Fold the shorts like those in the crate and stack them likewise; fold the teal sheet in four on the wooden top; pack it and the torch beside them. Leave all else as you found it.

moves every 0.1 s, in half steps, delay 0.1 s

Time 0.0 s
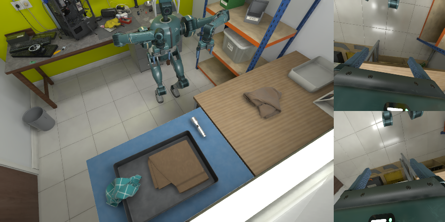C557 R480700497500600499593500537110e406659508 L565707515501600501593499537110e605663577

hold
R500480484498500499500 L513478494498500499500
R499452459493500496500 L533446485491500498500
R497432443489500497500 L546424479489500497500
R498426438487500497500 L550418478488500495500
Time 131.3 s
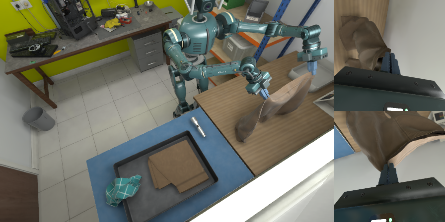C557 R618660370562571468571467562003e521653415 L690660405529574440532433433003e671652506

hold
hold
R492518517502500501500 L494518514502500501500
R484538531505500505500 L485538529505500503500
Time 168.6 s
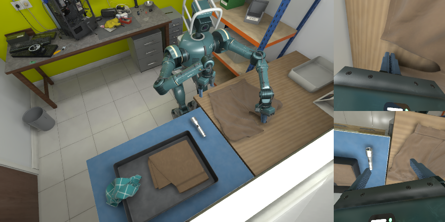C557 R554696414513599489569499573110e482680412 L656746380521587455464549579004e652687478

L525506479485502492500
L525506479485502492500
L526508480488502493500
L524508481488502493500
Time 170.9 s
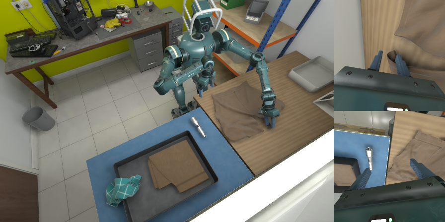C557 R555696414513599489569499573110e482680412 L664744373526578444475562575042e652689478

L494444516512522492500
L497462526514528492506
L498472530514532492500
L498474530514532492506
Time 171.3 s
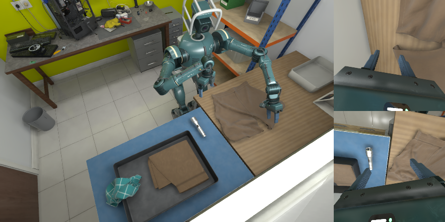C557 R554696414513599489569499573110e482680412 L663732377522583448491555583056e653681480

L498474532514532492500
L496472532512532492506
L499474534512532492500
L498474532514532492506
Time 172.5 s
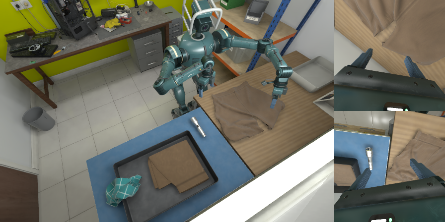C557 R554696414513599489569499573110e482680412 L662714397507594466559524577092e661671491

L500472531514530492500
L501472533514530492506
L501472535514532492500
L499474534514532492506
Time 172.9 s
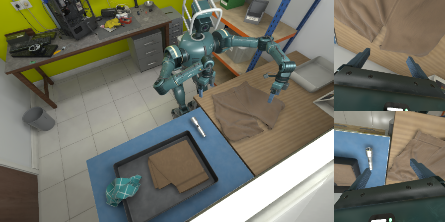C557 R554696414513599489569499573110e482680412 L662708404506597475576512563104e661667492

L500472531514532490500
L500474531512528492500
L501484518507518496500
hold
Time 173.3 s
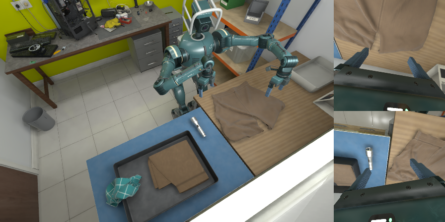C557 R554696414513599489569499573110e482680412 L662702411507598483589501545110e661665494

L500500500
hold
R501504504500502500492 L500504506502498499492
R512522515502506501500e504490501 L497520536
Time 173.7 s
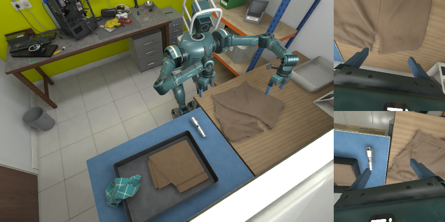C557 R555696414513599489569499573109e482680412 L662702412507598484591500542110e661664494

R525542530505510503490e504482501 L496538568504500501489
R530550540505514505500e511476501 L497546586507500502500
R530554540505514505492e520484499 L493548589507500504492
R529554538505514503500e530500496 L493548587507500504500
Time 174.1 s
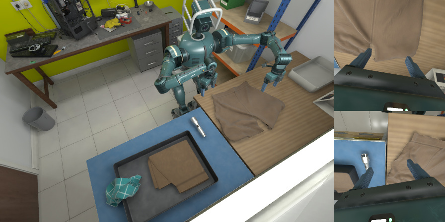C557 R559705421509599491575499566090e484677412 L661710427506599488591499542090e668667505

R530552540505514503492 L495546586507500504492
R530554540505514505500 L495548586507500504500e525522570
R531554539505514505492 L495546586507500502492e521522571
R531554537505514503500 L493546587507500502500e517524570
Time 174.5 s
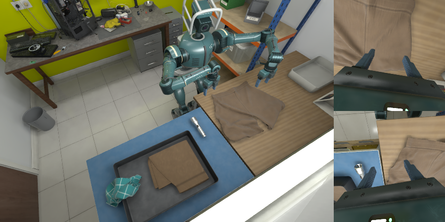C557 R566717429505600494581499558074e491678411 L660720445504600492591500542074e675672520

R530552540505514503492 L493548587507500504492e513528569
R529552538505514503500 L494548585507500504500e509528572
R530554540505514505492 L495548586507500502493e504524574
R529552538505514505500 L495546586507500502500
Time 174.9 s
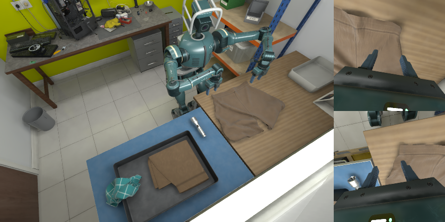C557 R573729437502600497587500549058e501682410 L658730464502600496591500542058e678678536

R528548536505512503500 L493542581507500502500
R518530522502508501500 L495526551505500503500
hold
L500500500
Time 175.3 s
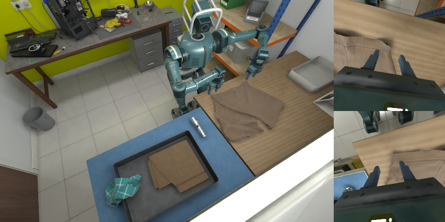C557 R577737444499600499590501543055e509687411 L657737477500600500591500542056e677683550

hold
R502502501 L500504500
R509514502501502498500 L498516499499500502500
R516530504503502495500 L495530497497500505497
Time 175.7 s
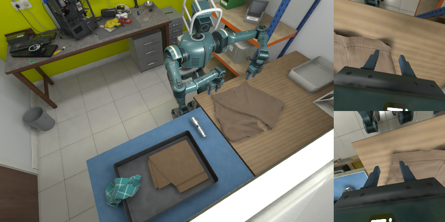C557 R578737443500600500591500542055e509687411 L657737477500600500591500542056e677683550

R518536503502502493500 L495538495497500505500
R518538505502502493497 L495538495497500505500
R518536505503504495500 L495538495497500505500
R518536505503504495500 L495538497497500505500
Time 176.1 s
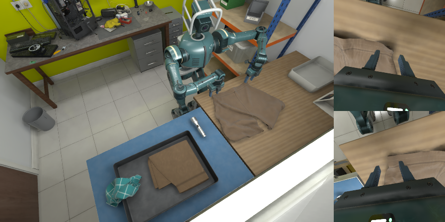C557 R581745444504600502591495541052e510692411 L656745477496600498591505542053e677685550

R511530503 L498530499
R502522501 L499522498
R500516500 L499516498
R500518500 L500516500
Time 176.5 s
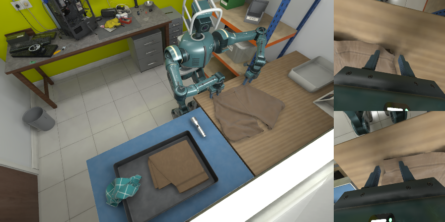C557 R583751445506600502592494539052e511696411 L655751476494600497591507542053e677686550

R500518500 L500518500
R500516500 L500518500
R500512500
L500504500501500502500
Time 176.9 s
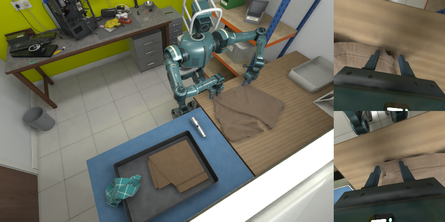C557 R583753445506600502592494539052e511698411 L655754476494600497591506542053e678687549

hold
hold
R500510500501500498485 L500504500500500500484
R500508500501500498470 L500504500500500500470
R500508500502500499500
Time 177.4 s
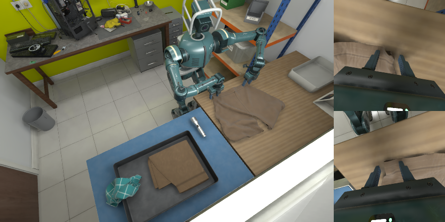C557 R583753445506600502592494539052e512698411 L655754476494600497591506542052e678687549

hold
hold
hold
L501504502500498500497
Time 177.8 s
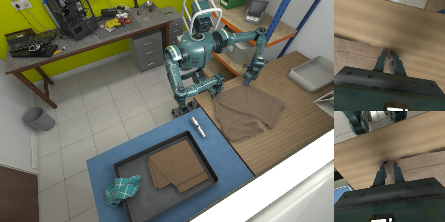C557 R584753445507600502592492539022e511698411 L655755476494600497591507542023e678687549

hold
hold
R496506499501500502490 L502504501502500499490
R496506499501500502490 L502504501502500499490
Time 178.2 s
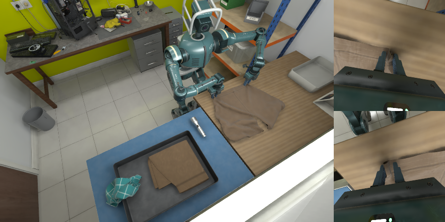C557 R584753445508600503592492539022e511698411 L655755476494600496590507543020e678687550

R498508499501500502490 L501504502502500499494
R496508499499500504493 L501504502502500499495
R496508499499500504494
hold
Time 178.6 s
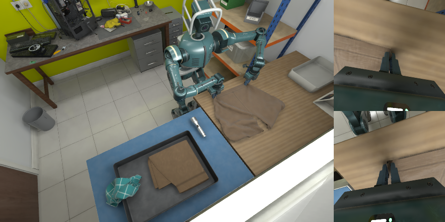C557 R584753445507600503592492539007e511698411 L655754476494600497590507542005e678687549

R498508499501500502500
L502504501500500500490
hold
hold
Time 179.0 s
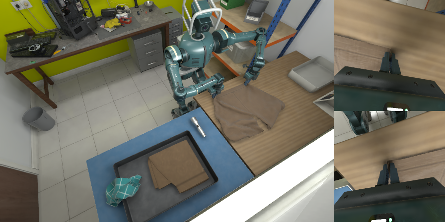C557 R584753445507600503591492540007e511698411 L655754476494600497590507542004e678687550

hold
L502504501502500499500
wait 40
R500488492495500497500 L501482498494500500500
R500466484490498492500e491472496 L502458493487500499500
R500450479489496489500e482462495 L502442491485500498500
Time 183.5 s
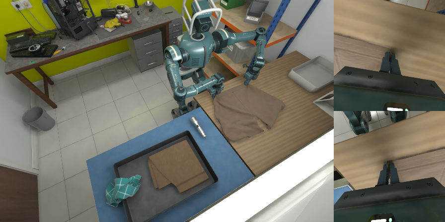C557 R584752444508600502591492540005e511697411 L655753476493600495590508542004e677687551

R500446479489496489500 L502440491484502496500
R500446479489498489500 L501442489482502497500
R500446477487498489500 L499442490483500498500
R496438472487498489500 L497436480483500498500
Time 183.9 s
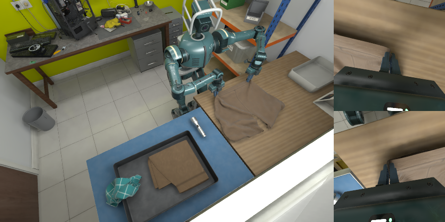C557 R584741440517598494589487543005e507690410 L654741474494598483591512540004e676686556

R490432465486498487500 L494430471481502499500
R487430462488496487500 L492428465481504499500
R489430461488496487500 L492426465481504499500
R489428461486498487500 L492428465481504499500
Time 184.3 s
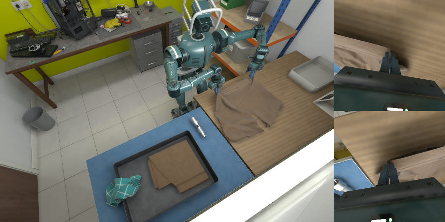C557 R583727434527595486587482547005e500684410 L653727468494595470591517537004e676685556

R489430461486498487500 L492428465481502499500e501478487
R487428462488498487500 L492426465481502499500
R487428462488498487500 L490426463481504499500
R490430463488498487500e465474508 L492428465481504499500
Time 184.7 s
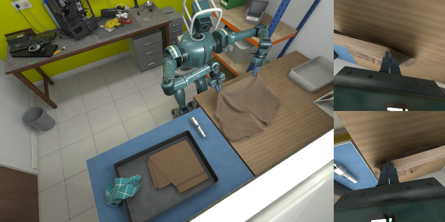C557 R581712426537590478584478550005e492679411 L651712460494591458592521533004e677681553

R490428463486498487500e467472509 L492426465479502500500
R490428463486498485500 L490426465480502501500
R489428461488498485500 L490426465481504499500
R489428461488498487500 L492424465481504499500
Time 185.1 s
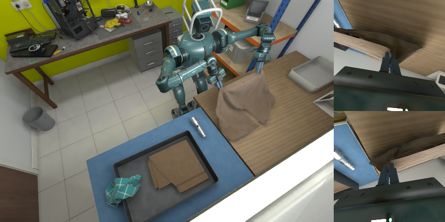C557 R579697419546584471580475554005e485674412 L649698452493584446593526527004e677677549

R489432466489498489500 L491430467481504499500
R492458479492498492500 L495454481487502499500
R498484492
hold
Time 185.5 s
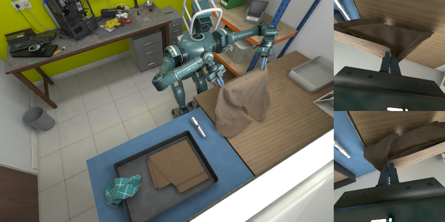C557 R577684412554577466577472558005e480672414 L647685446492578437594528522004e677673544

R500500500
hold
L500498500
R500494500e498490501 L500492500e499490504
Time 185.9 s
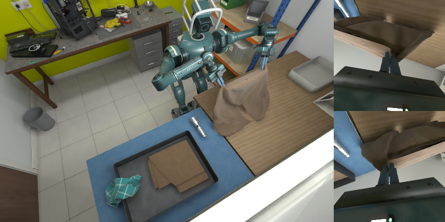C557 R577684412554577466576472558005e480672414 L647684446492577437594528522004e677673544

R500484500e498480501 L501482502e499480504
R498474501e498470501 L501472502e499470504
R499464502e500462500 L502462501e501462502
R498454501e500454500 L502452499e500456500
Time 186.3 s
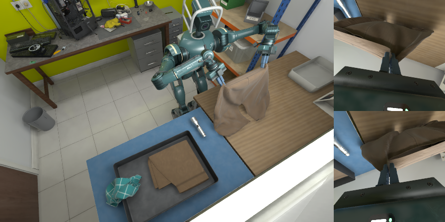C557 R577681412554577466576472558005e480669414 L647681446492577437594528522004e676669545

R500446500e502450501 L501444502e499452498
R500450500e502454501 L501448502e499456498
R500458500e502460499 L500456500e500460500
R498462501e500460500 L502460499e501460502
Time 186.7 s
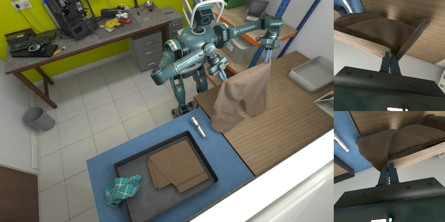C557 R577670412554577466576472558005e480659414 L647670446492577437594528522004e676660544

R499460502e500458500 L502458501e501458502
R499458502e500456500 L501456502e501458502
R500456500e500456500 L501456502e501456502
R499456498e500454500 L500454500e501456502
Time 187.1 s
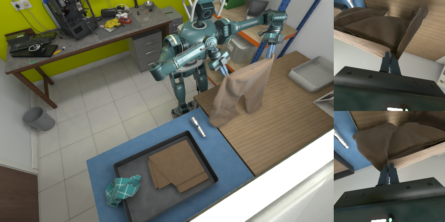C557 R577661412554577466576472558005e480650414 L647661446492577437594528522004e676651544

R500454500e500454500 L500452500e500454500
R498454501e500454500 L501452502e501454502
R498452501500500500495e500454500 L502452501e501454502
R498454501e500454500 L502454501e501456502
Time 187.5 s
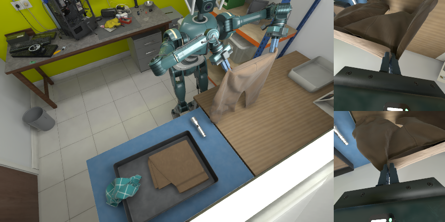C557 R577651412554577466576472558005e481640414 L647651446492577437594528522004e676641544

R500456500e500454500 L502454499e501456502
R498456501e500454500 L502454501e501454502
R498454501e500454500 L501452502e501454502
R498456499e498454501 L501454502e501456502
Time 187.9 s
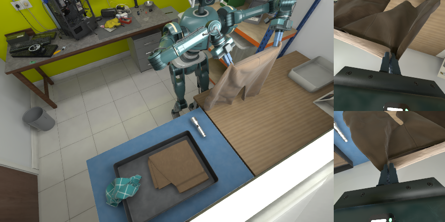C557 R578641412554577466576472558003e481630414 L647642446492577437594528522004e676631544

R498462499e496456501 L500462500e501458504
R498474499e496466501 L502474499e500468506
R499486498e498482501 L502486501e501484504
Le501496502
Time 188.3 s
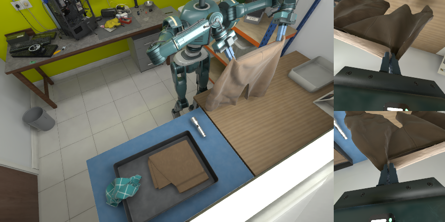C557 R577634412554577466576472558003e480621414 L647634446492577437594528522004e676622545

hold
hold
hold
hold
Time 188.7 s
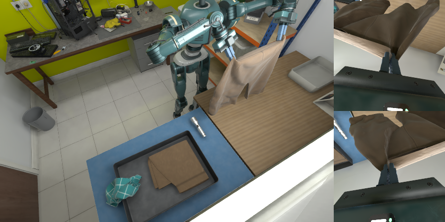C557 R578633412554577466576472558003e480621414 L647633446492577437594528522004e677622545

hold
hold
R482480495496502499500 L484478496495500497500
R465460487491502496500 L468458488491498496500
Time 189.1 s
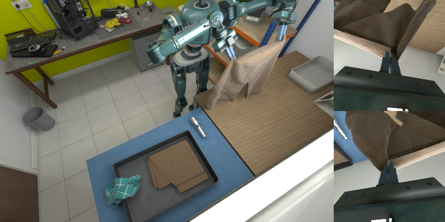C557 R578633412554577466576472558003e480621414 L647633446492577437594528522004e677622545

R454450484488500495500 L459448486488498495500
R456450485488500495500 L459450486488500495500
R458450484488500495500 L463452485488500495500
R458450484488502495500 L463450485488500493500
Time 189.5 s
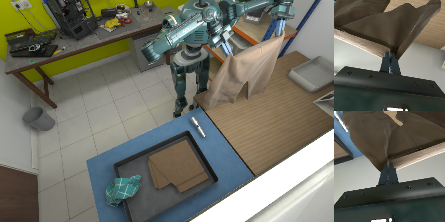C557 R570624409557572461575473560003e473619416 L640624443494573431594527520004e676617540

R456450485488502495500 L461450486488500493500
R458450484486500495500 L461450488488498495500e486464479
R458450483486500495500 L461450488488498495500
R460454484488502495500 L465452487488500495500
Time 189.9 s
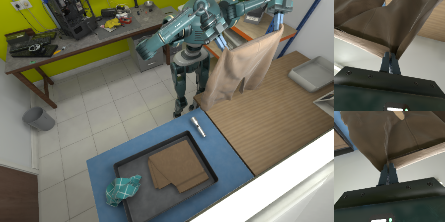C557 R562614406559567455574476562003e466618419 L631614440497567426595524519004e674610535

R475470490 L477468492
hold
R498496499
hold
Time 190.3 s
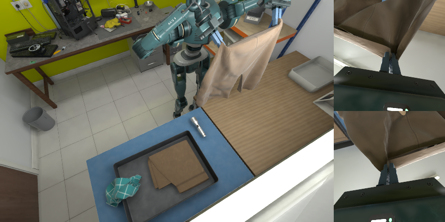C557 R556608404561563452574477563003e463618421 L626608438499563422596523517004e671606531

hold
hold
hold
hold
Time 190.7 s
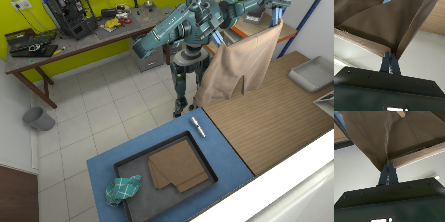C557 R556608404561563452574477563003e463618421 L626608438499563422596523517004e672606531

hold
hold
hold
hold
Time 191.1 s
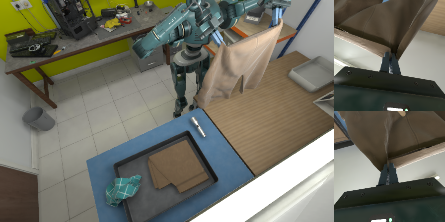C557 R556608404561563452574477563003e463618421 L626608438498563422596523517004e672606531

hold
hold
hold
hold
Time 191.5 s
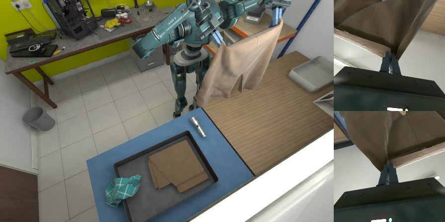C557 R556608404561563452574477563003e463618421 L626608438498563422596523517004e672606531

hold
hold
hold
hold
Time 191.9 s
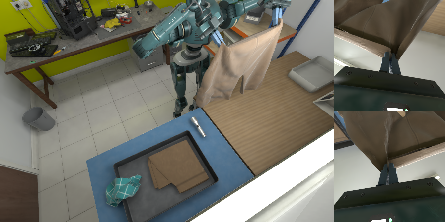C557 R556608404561563452574477563003e463618421 L626608438498563422596523517004e672606531

hold
hold
hold
hold
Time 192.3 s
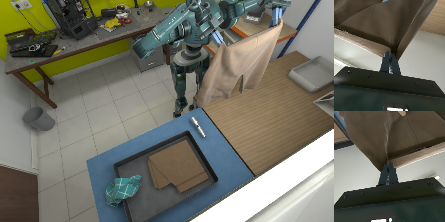C557 R556608404561563452574477563003e463618421 L626608438498563422596523517004e672606531

hold
hold
hold
hold
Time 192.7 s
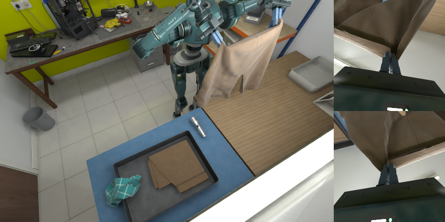C557 R556608404561563452574477563003e463618421 L626608438498563422596523517004e672606531

hold
hold
hold
hold
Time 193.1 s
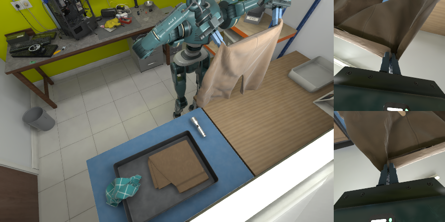C557 R556608404561563452574477563003e463618421 L626608438498563422596523517004e672606531

hold
hold
hold
hold
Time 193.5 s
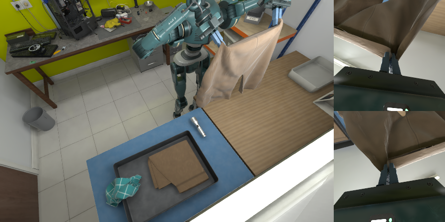C557 R556608404561563452574477563003e463618421 L626608438498563422596523517004e672606531

hold
hold
hold
hold
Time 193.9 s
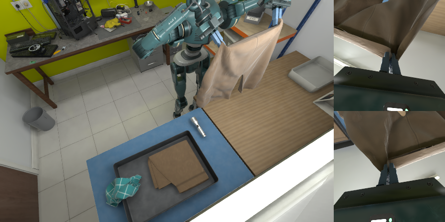C557 R556608404561563452574477563003e463618421 L626608438498563422596523517004e672606531

hold
hold
hold
hold
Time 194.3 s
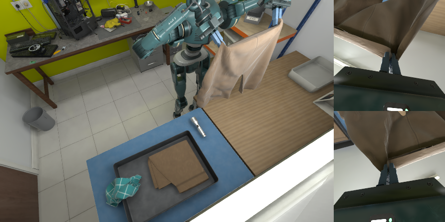C557 R556608404561563452574477563003e463618421 L626608438498563422596523517004e672606531

hold
hold
hold
hold
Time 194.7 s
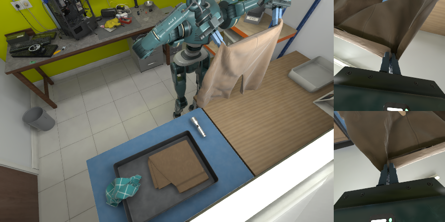C557 R556608404561563452574477563003e463618421 L626608438498563422596523517004e672606531

hold
hold
hold
hold
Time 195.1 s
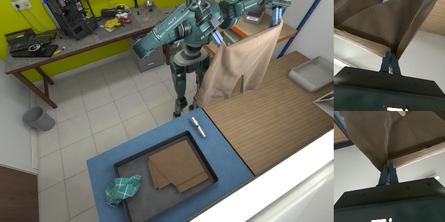C557 R556608404561563452574477563003e463618421 L626608438498563422596523517004e672606531

hold
hold
hold
hold
